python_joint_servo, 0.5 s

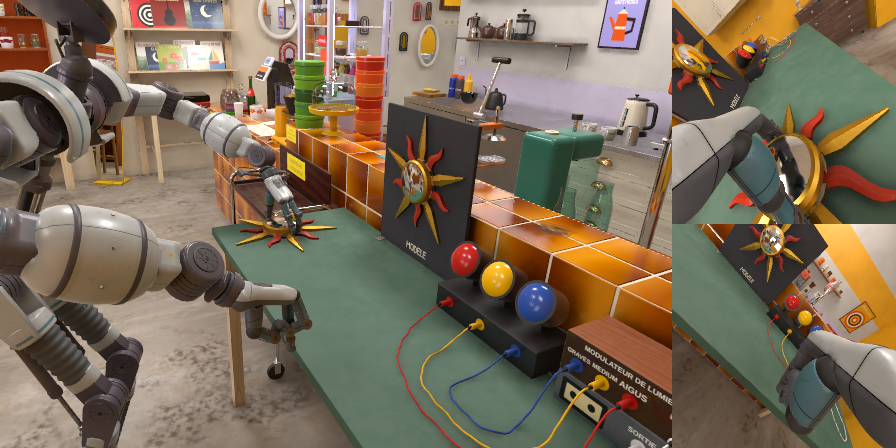R joints 47 95 -52 121 27 -22 44, 596 -484 118, 31 -15 -94, 88 41 23, 0, tips 30 54 100, 26 60 154, 8 55 93. L joints 82 78 -85 109 94 -32 -33, 600 370 33, 6 0 -100, -60 80 -3, 119, tips 21 20 149, 30 -133 152, 6 -131 154. Torso joints 480. Base. Camera 572 -1304 707, 12 92 -38, 99 -12 2
right.servo_j([0.827, 1.650, -0.913, 2.116, 0.474, -0.381, 0.759])
right.gripper.move(0.000)
right.move_thumb(0.030, 0.054, 0.100)
right.move_index(0.026, 0.060, 0.154)
right.move_middle(0.008, 0.055, 0.093)
left.servo_j([1.433, 1.364, -1.481, 1.909, 1.638, -0.562, -0.574])
left.gripper.move(0.119)
left.move_thumb(0.021, 0.020, 0.149)
left.move_index(0.030, -0.133, 0.152)
left.move_middle(0.006, -0.131, 0.154)
torso.move(0.480)
base.move(0.000, 0.000, 0.000)

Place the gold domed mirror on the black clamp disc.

right.servo_j([0.909, 1.387, -0.901, 2.124, 0.519, -0.611, 0.719])
right.move_thumb(0.030, 0.055, 0.101)
right.move_index(0.026, 0.059, 0.154)
left.servo_j([1.451, 1.460, -1.445, 1.988, 1.553, -0.538, -0.445])
left.move_thumb(0.018, 0.027, 0.143)
left.move_index(0.030, -0.145, 0.144)
left.move_middle(0.006, -0.142, 0.147)
